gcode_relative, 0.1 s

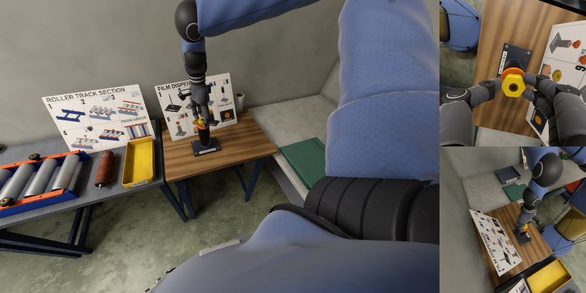R 646 -207 194, -1 -1 -100, 100 6 -1, 35, tips 0 -30 177, 15 27 178, -15 28 178. Camera 126 -40 625, 59 -29 -76, -44 -90 0

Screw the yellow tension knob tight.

G91 G1 X0.0 Y0.1 Z0.0 A0.0 B0.0 C0.0 S20.5
M100 (thumb) 0.0 -6.4 2.4
M100 (index) 0.0 4.6 1.4
M100 (middle) 0.0 5.3 1.4
